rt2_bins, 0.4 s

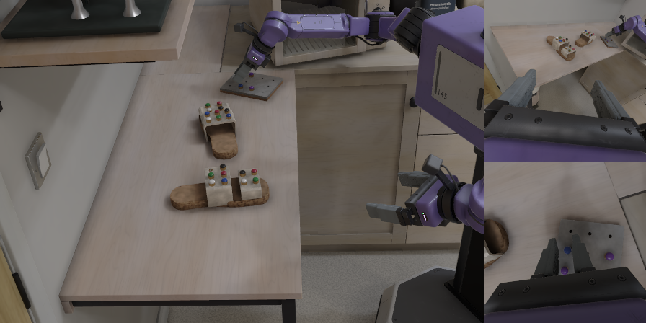R 422 -645 59, 49 -34 -80, -58 -82 0, 26. L 517 248 255, 29 -88 -38, -93 -35 9, 94. Camera 1109 972 1024, -31 -74 -59, -90 43 -7

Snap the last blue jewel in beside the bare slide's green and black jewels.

0 128 128 113 128 128 128 186 128 128 128 128 128 128 0
